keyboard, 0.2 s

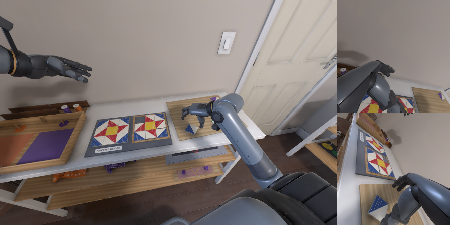R 122 456 428, -3 98 22, -83 -15 54, 84, tips 17 -4 124, 28 97 124, 6 96 124, -13 40 66. L -290 192 399, 77 58 25, 42 -17 -89, 96, tips 17 13 122, 29 -106 124, 6 -107 125, -18 -107 121. Camera 530, 0 68 73, 100 0 0

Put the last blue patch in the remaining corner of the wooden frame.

R> d8 f11 s3 q2 l1
